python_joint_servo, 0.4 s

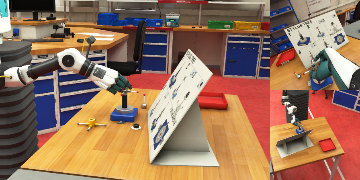R joints 13 10 99 8 -49 68, 598 -264 130, 59 55 -59, 68 -73 1, 25, tips 15 19 124, 15 75 126, 6 44 74, -10 41 65, -21 39 59. Torso joints 408. Base. Camera 619 -1398 437, 2 96 -28, 100 -1 2
arm.servo_j([0.224, 0.176, 1.733, 0.144, -0.863, 1.184])
arm.gripper.move(0.025)
arm.move_thumb(0.015, 0.019, 0.124)
arm.move_index(0.015, 0.075, 0.126)
arm.move_middle(0.006, 0.044, 0.074)
arm.move_ring(-0.010, 0.041, 0.065)
arm.move_little(-0.021, 0.039, 0.059)
torso.move(0.408)
base.move(0.000, 0.000, 0.000)

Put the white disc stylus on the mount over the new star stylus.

arm.servo_j([0.312, 0.280, 1.731, 0.203, -0.962, 1.223])
arm.move_index(0.015, 0.074, 0.125)
arm.move_ring(-0.010, 0.040, 0.066)
arm.move_little(-0.021, 0.040, 0.059)
